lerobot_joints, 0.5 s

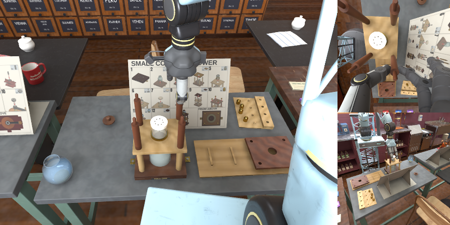R joints -4 16 22 128 -11 36 26, 512 198 296, 3 0 -100, 99 15 3, 15, tips 0 -19 175, 30 95 176, 0 20 178, -30 108 170. Torso joints 543. Camera -33 167 765, 70 9 -71, 13 -99 1
{"j1.pos": -4.4, "j2.pos": 16.2, "j3.pos": 22.0, "j4.pos": 127.6, "j5.pos": -11.3, "j6.pos": 36.3, "j7.pos": 25.9, "grip.pos": 10, "thumb_x.pos": 0.0, "thumb_y.pos": -18.5, "thumb_z.pos": 175.0, "index_x.pos": 30.3, "index_y.pos": 94.9, "index_z.pos": 176.4, "middle_x.pos": 0.0, "middle_y.pos": 19.9, "middle_z.pos": 177.6, "ring_x.pos": -30.3, "ring_y.pos": 108.2, "ring_z.pos": 170.2, "t1.pos": 542.8}

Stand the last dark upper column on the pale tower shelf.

{"j1.pos": -4.3, "j2.pos": 16.4, "j3.pos": 22.1, "j4.pos": 127.8, "j5.pos": -11.2, "j6.pos": 35.8, "j7.pos": 25.9, "grip.pos": 0, "thumb_x.pos": 0.0, "thumb_y.pos": 3.1, "thumb_z.pos": 164.9, "index_x.pos": 30.3, "index_y.pos": 95.7, "index_z.pos": 175.9, "middle_x.pos": 0.0, "middle_y.pos": -14.7, "middle_z.pos": 160.0, "ring_x.pos": -30.3, "ring_y.pos": 108.4, "ring_z.pos": 170.3, "t1.pos": 542.8}
